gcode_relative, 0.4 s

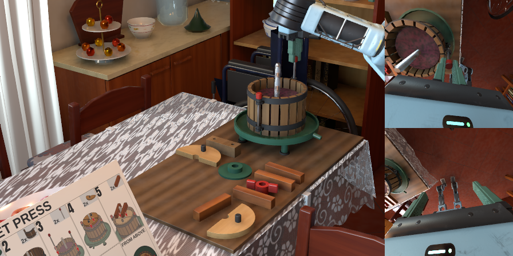R 419 -100 418, 0 0 -100, 0 -100 0, 110. L 476 254 261, -1 0 -100, -1 -100 0, 16. Base. Camera -861 1655 906, 73 -54 -42, -60 -80 -3

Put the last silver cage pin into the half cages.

T2 G91 G1 X-0.7 Y-0.3 Z-42.6 A0.2 B-0.1 C0.0 S0.3
